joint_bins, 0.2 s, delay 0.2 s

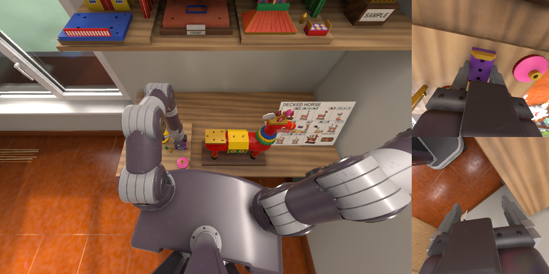R joints 57 25 42 109 11 3 -137, 218 -424 211, 2 -1 -100, 93 -36 2, 94. L joints 8 60 41 78 -9 0 -79, 386 234 48, 1 0 -100, -99 -17 -1, 47. Torso joints 866. Base. Camera 5 9 962, 45 8 -89, 17 -99 0

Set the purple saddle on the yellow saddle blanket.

128 128 128 128 128 128 128 255 128 123 129 131 128 128 129 119 128 128 128 128
